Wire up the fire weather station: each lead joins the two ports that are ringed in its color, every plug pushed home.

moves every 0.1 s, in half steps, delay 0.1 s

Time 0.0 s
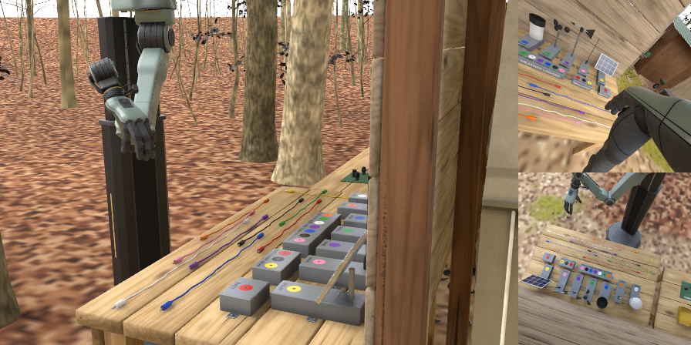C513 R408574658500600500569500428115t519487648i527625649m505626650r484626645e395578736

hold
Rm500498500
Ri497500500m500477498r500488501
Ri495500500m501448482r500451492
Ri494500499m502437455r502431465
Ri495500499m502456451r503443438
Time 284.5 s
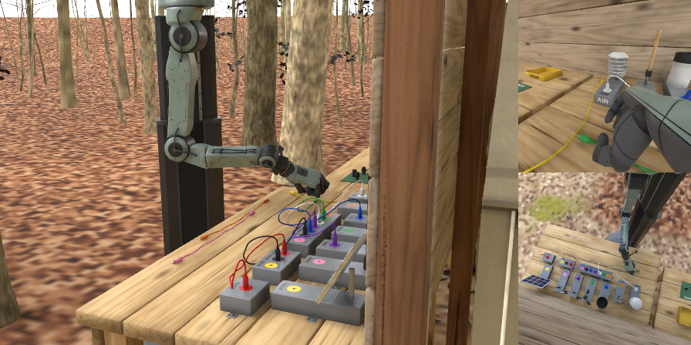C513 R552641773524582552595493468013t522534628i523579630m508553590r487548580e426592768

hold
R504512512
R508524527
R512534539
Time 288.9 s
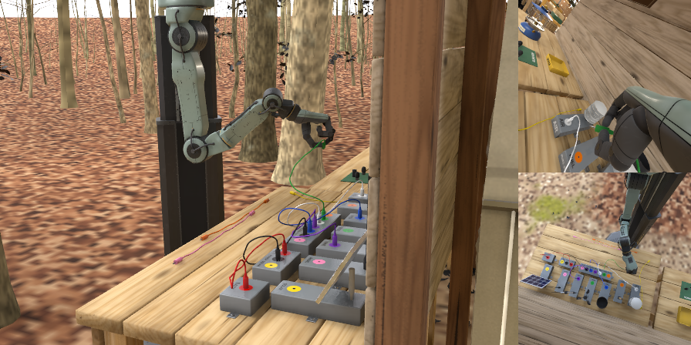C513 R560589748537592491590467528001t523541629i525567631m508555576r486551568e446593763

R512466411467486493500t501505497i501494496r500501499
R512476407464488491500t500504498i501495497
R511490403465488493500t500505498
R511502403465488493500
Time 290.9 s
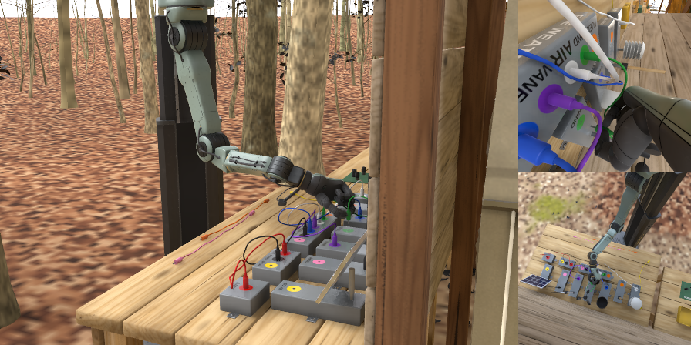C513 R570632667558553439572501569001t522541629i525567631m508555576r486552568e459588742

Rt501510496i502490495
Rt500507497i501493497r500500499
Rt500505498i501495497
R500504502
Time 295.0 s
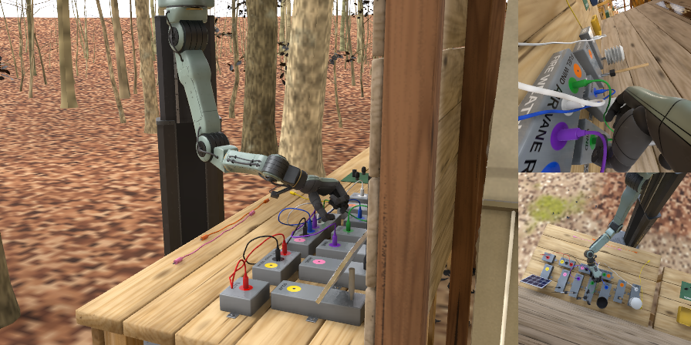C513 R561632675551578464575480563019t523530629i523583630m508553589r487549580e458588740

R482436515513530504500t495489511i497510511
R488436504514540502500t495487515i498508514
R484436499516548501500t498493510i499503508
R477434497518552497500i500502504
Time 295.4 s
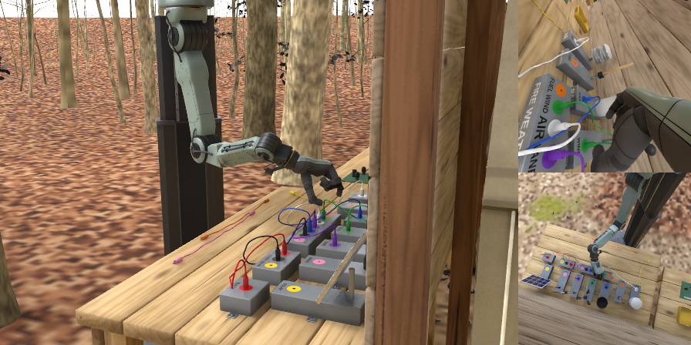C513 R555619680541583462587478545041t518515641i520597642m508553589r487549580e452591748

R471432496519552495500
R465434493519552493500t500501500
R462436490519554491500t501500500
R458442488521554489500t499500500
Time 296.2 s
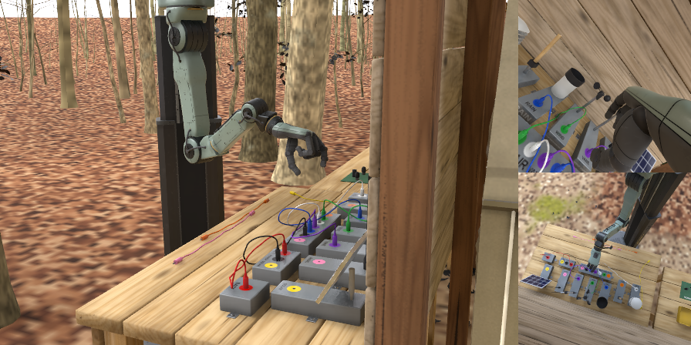C513 R537592676523591465585464463044t518513646i520599646m508553589r487549580e445593758

R436466480525548480500
R434472478525548480500
R430478477525548480500
R427484475526548482500
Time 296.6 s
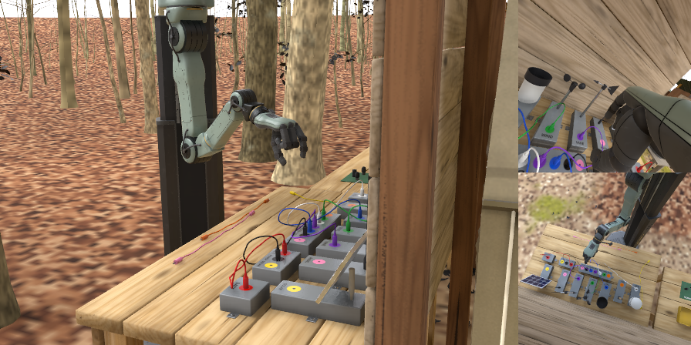C513 R523584673527592473559462429044t518513646i520599646m508553589r487549580e442593760

R427490475526548482500
R427498475526548484500
R427506475526550484500
R428512477522552486500
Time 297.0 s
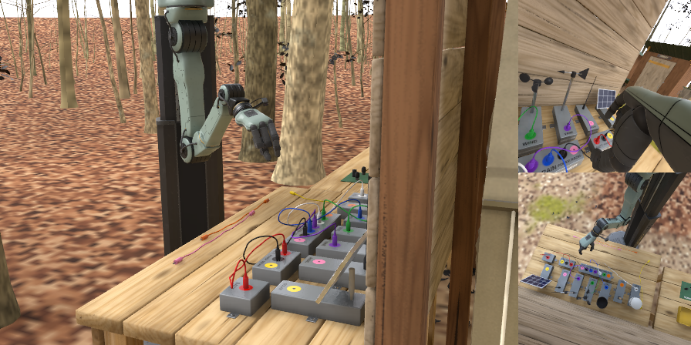C513 R507581668533592480523472407044t518513646i520599646m508553589r487549580e441593761

R430518477521552489500
R432522476521552489500
R432528478519554489500
R434532478515554492500
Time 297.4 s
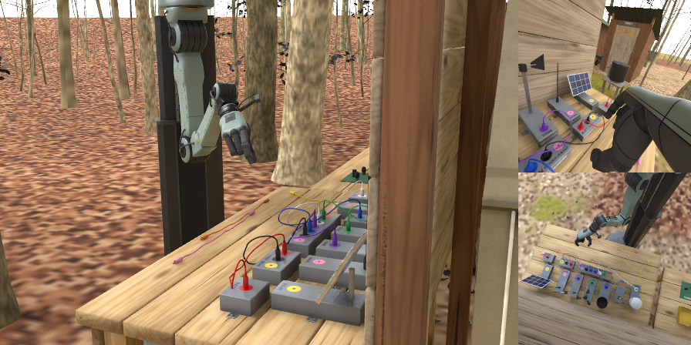C513 R492584663536591481482487403044t518513646i520599646m508553589r487549580e440593761

R436536480513556494500
R438540481511556494500
R442544481508556497500
R445548482506558497500
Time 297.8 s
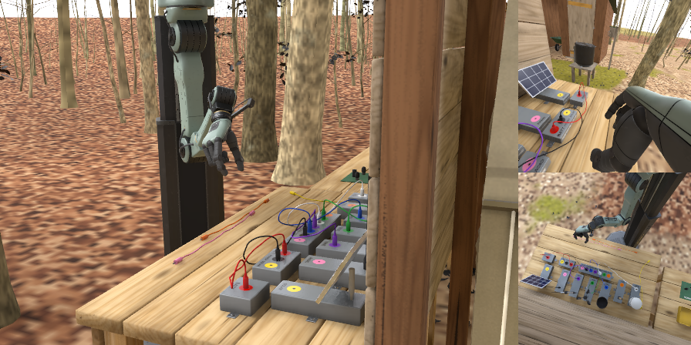C513 R477591659534591475443499418044t518513646i520599646m508553589r487549580e440593762

R447550484504558499500t502500500i500499498
R449550484500558500500t502503494i500495492
R451552483498558502500t503507488i502492487
R453556485496558503500t502509484i502491487
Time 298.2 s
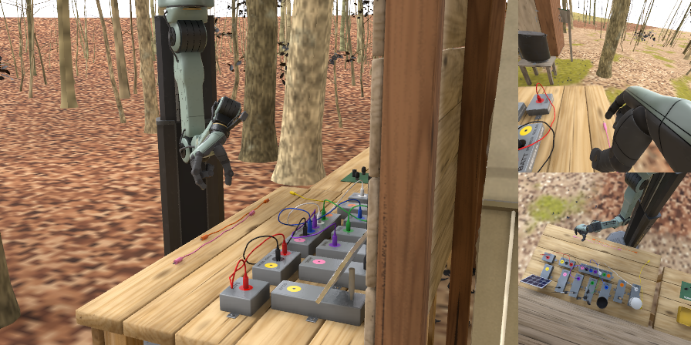C513 R464601655523590463413502450041t519514644i520596643m508553589r487549580e441593760

R455558485494558503500t502510489i502492493
R457558484493556505500t501510495i501491498
R459558486491556507500t501509499i501495500
R462560488487556510500i501495500
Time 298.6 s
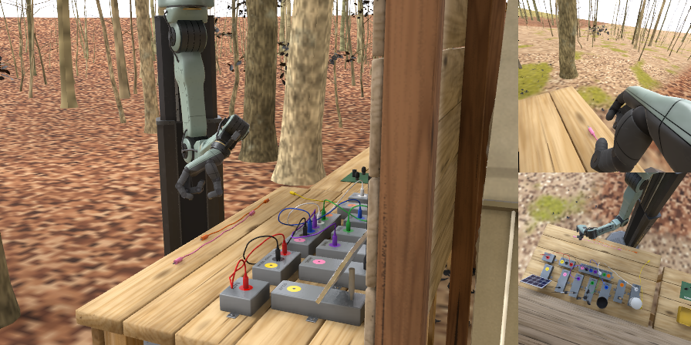C513 R453613651503589454400499492023t522527629i522584631m508553589r487549580e443593756

R466558487485554510500t500504500
R472552488489544508500t500495499i500496499r500500499
R474546490493532505500t500496500i500499500r500499500
R483528495494518503500t500501500r500499500
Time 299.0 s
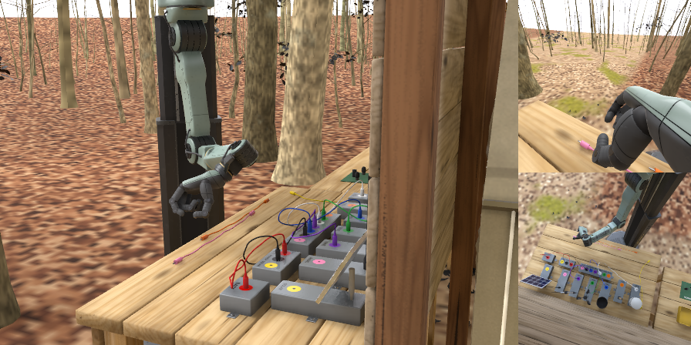C513 R445626648477583449405493531015t522532629i523579630m508553589r487549580e448591747

Rr500500501
Rt501500500r500501500
Rt500502500
hold
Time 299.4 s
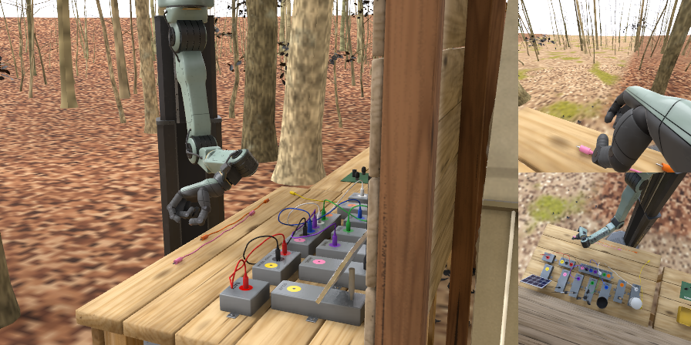C513 R442629648472581449408492539015t522532629i523579631m508553589r487548580e449591745

Rt500502500
hold
R502502498
hold
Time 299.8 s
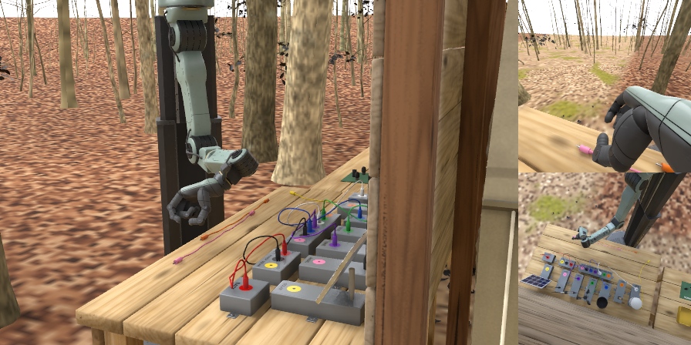C513 R442629648472582449408492539013t522533629i523579631m508553589r487549580e449591745

hold
hold
R500504500
R500516500e500516500
R500532500e500534500
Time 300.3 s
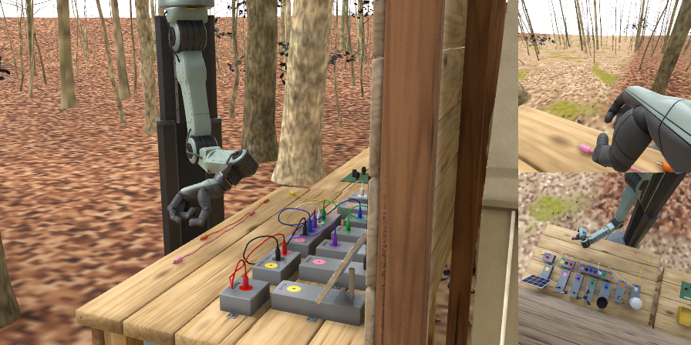C513 R442630647472582449408492539013t522533629i523579631m508553589r487549580e449591744

R500544500e500542500
R500546500e500542500
R500540500e500542500
R500526502e500536500
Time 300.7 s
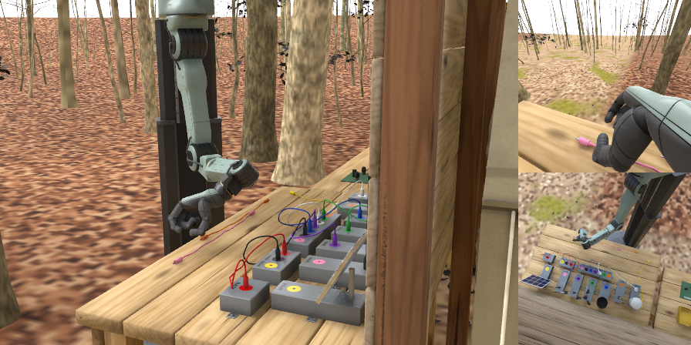C513 R442639647472582449408492539013t522533629i523579631m508553589r487549580e449599744

hold
R500500500
hold
hold
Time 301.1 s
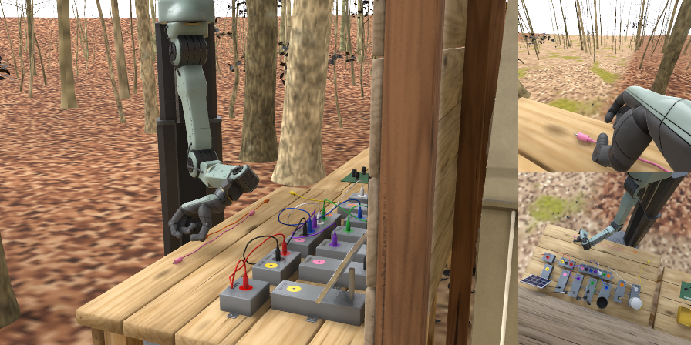C513 R442642648472581449408492538013t522533629i523579631m508553589r487549580e449603745

hold
R494510487
R489522471502498500500
R485532458
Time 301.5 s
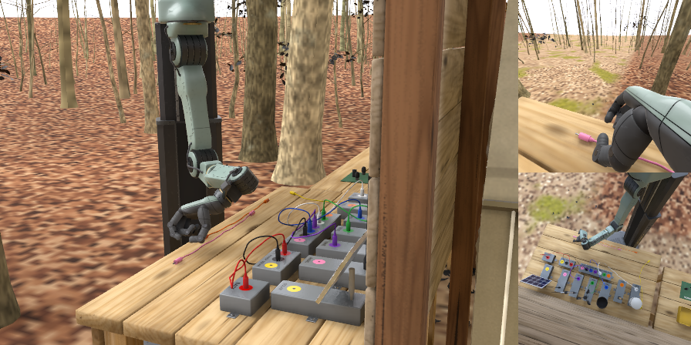C513 R442644646472582449408492538013t522533629i523579631m508553589r487549580e449603744

R483538454500498500500
R486534464
R491528479
R496520490
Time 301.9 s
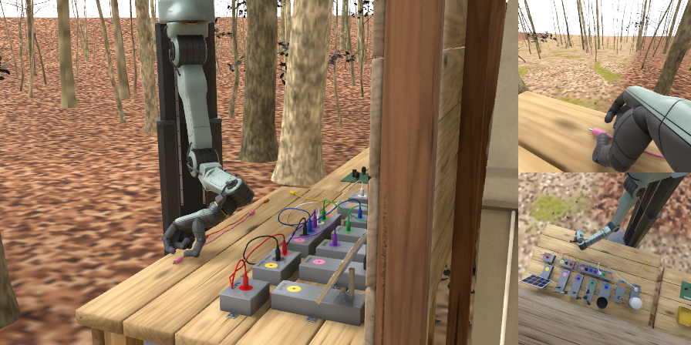C513 R438650638473582450408492537013t522533629i523579631m508553589r487549580e450601737

R497516496t500501500i500498500
R498510498t500504500i501495500
R500506500t500504500
R500502500t500504500i501495500
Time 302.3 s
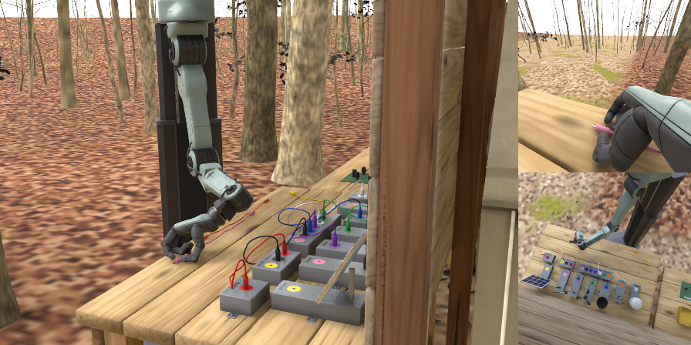C513 R438654636473582449408492537009t522536629i524576631m508553589r487549580e450601736

Ri500495500
Rt500502500i500495500
Rt499502500i500495500
Rt500502500i501495500
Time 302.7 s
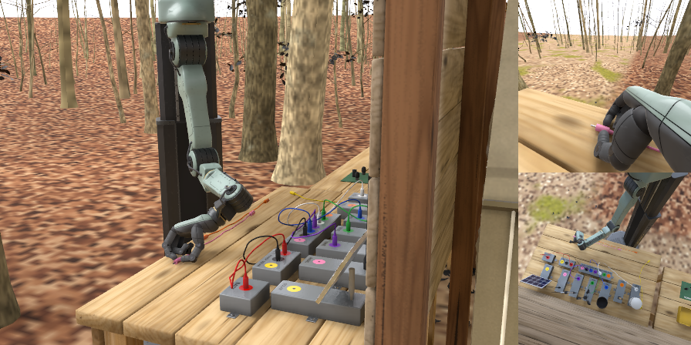C513 R438654636473582449407492537003t523539629i524570631m508553589r487549580e450601736

Rt500504500i500498500
Rt500502498i500498498r500500499
R500500500t501505497i501495497m500500496r500500496
R500494500t501507496i502492495
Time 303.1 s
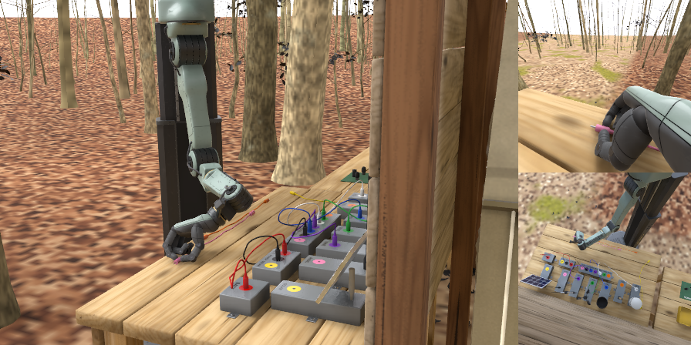C513 R438654636473582449407492537000t522541629i524568631m508553589r487549579e450601736

R500486500m500500496r500500496
R500474500i501492496m500500496r500500497
R500468500t500504499i500495498m500500496r500500497
R500478500m500500496r500501497
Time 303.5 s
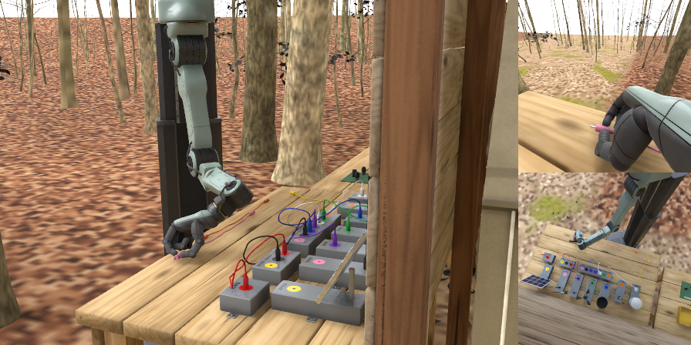C513 R438650636473582449407492537000t522541628i525567631m508553583r487549574e450601736

Rm500500496r500501497
Rm500500496r500501497
hold
R500496500502498500500m500501498r500501497
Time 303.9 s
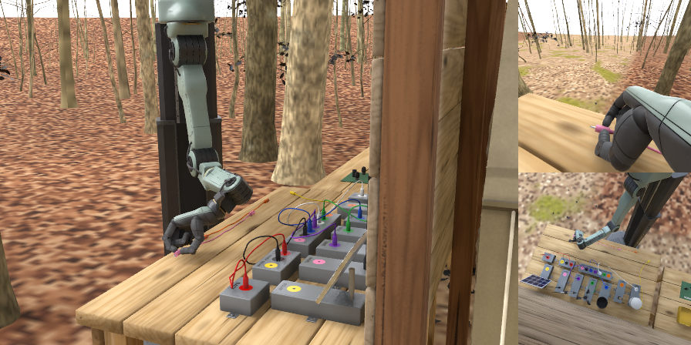C513 R438648636473582449407492537000t522541629i524567631m508553578r487550570e450601736

R500480500506486497500
R502464500511474494500
R504454499519462493500
R508452497523454492500
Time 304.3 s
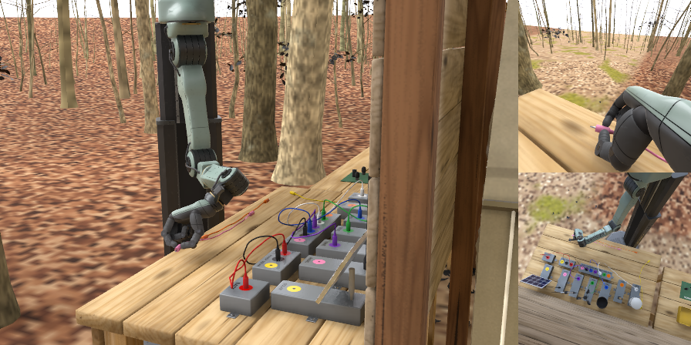C513 R439643636482586452403493523001t522541629i524567631m508554576r487551568e448602739

R512454496521450491500
R518456497519448493500
R522456497517446495500
R524458496518444497500r500501500
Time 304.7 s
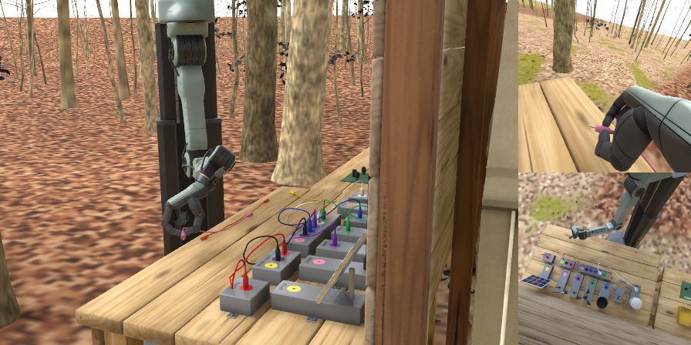C513 R443633636505593464401499484001t522541629i524567631m508554576r487551568e445603744

R526460498516444498500i501495497
R532462497512444498500
R534464497510446500500
R534464497509444503500
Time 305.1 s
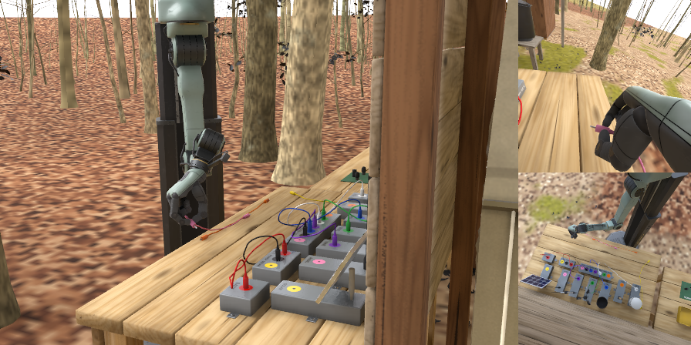C513 R449626636517596478414504449001t522541629i524567631m508554576r486552567e443604745

R536468498507444503500t501505498i501494497
R538470500507444503500t501504498i501495497m500500499
R541470502505444505500
R541470502501444506500t501505498i501494497
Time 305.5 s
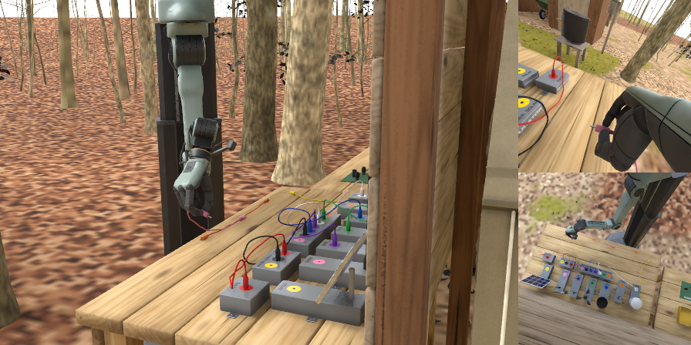C513 R457618636521597492443506418001t522541629i524567631m508554576r486552567e443603742

R543472501499442506500t501506498i502493496
R543474503497444509500t501507498i502492496
R545476505496444511500t501508497i502492495
R548476507494444511500t501507497i501492496
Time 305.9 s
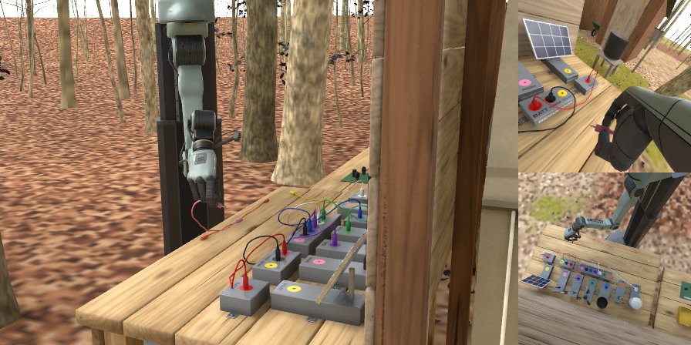C513 R468611637515599501488503401001t523541629i526567631m508554576r486552567e444602738

R548478507493446509500t500506497i500493496
R548480507492446511500t501507497
R548482509492446511500t501508497i501492495
R548482511490446512500t501509496i502491494
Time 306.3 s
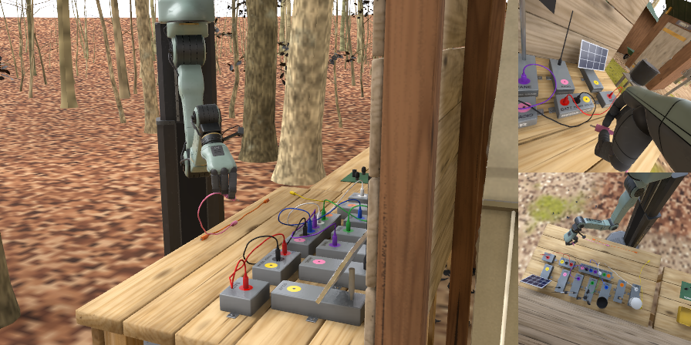C513 R478607638505600499530498405001t522541629i525567631m508554576r486552567e445601734

R548484511490446512500i502490494
R549486513490446512500
R549490515487446510500
R549492515487446508500
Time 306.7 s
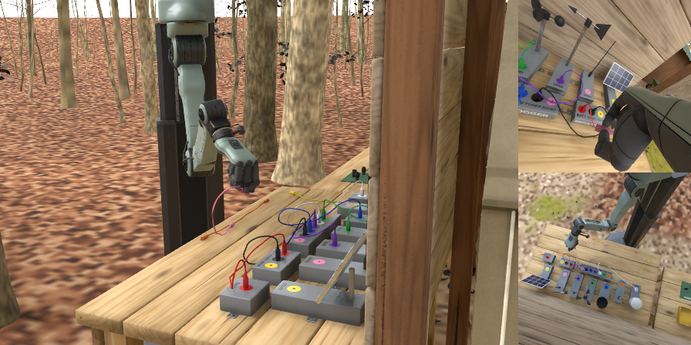C513 R488603640497600491566496425001t522541629i525567631m508554576r486552567e447599731

R547494515487446508500
R547496517487446508500
R547498519487446506500
R545500519484446502500
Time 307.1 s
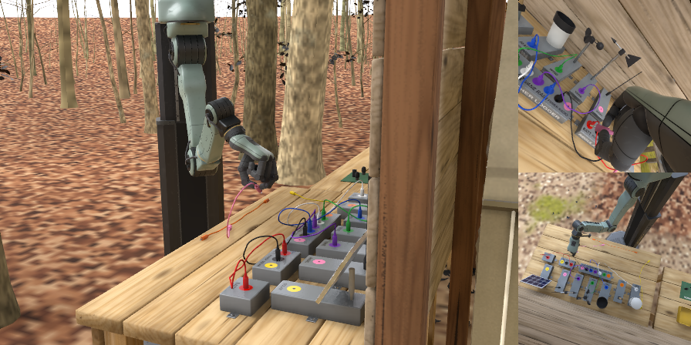C513 R499602643496598479591495459001t522541629i525567631m508554576r486552567e450598728

R544506520484446500500
R540510522484446500500
R538514522484446499500
R536520523483446495500
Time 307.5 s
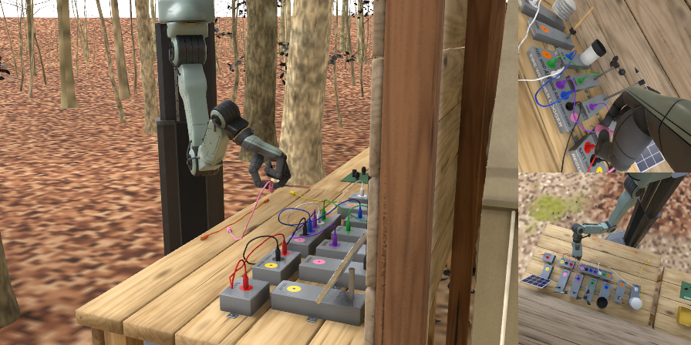C513 R509604647506594467600494500001t522541629i525567631m508554576r486552567e451598728

R534526523483446493500
R530530522482448491500
R525534520480448487500
R521538519479448485500
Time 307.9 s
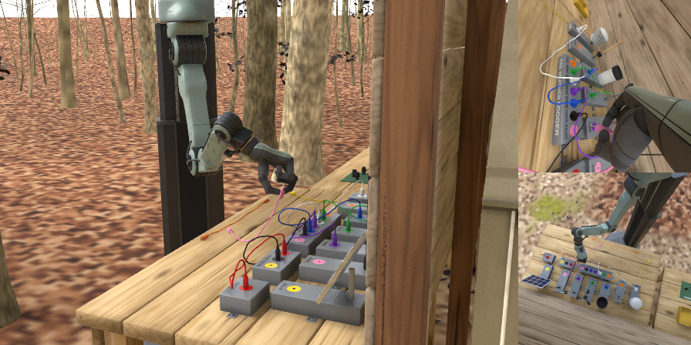C513 R518609652526588460591492541001t522541629i525567631m508554576r486552567e451598729

R515542518479450485500
R511546517479450483500
R508550513479450481500
R505550509479452479500
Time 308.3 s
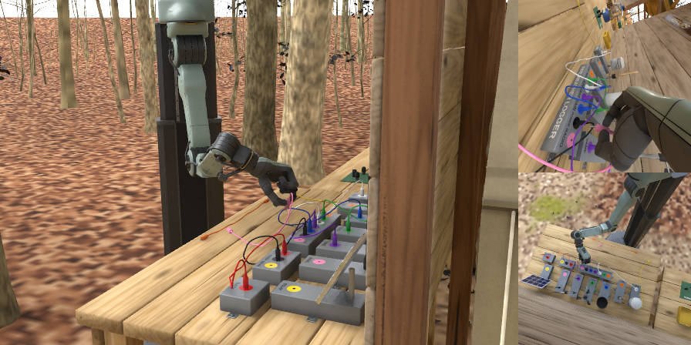C513 R522618656552577462567492574001t522541629i525567631m508554576r486552567e450599730

R501550506480454475500
R498550502480456475500
R498548500482462478500
R500544498485472484500t501510496i502490495
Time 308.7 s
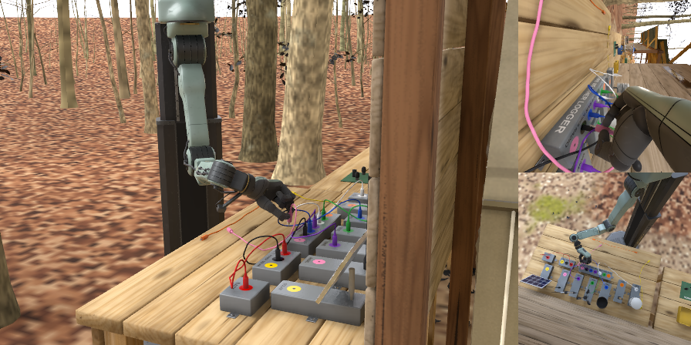C513 R523629657576559473537495593001t522541629i525567631m508554576r486552567e449597726

R505528491493484491500t501509496i502491495
R512514484t501510496i502490495
R517504477t501511495i502489494
R520500473t500508497i501492496
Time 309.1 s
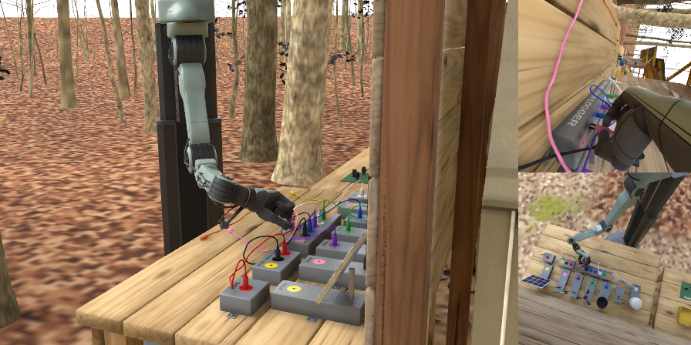C513 R525634655582553479526498596000t522541629i525567632m508554576r486552567e450594720

R520498471t500505498i501494497
R516500475
R512498484
R509494491
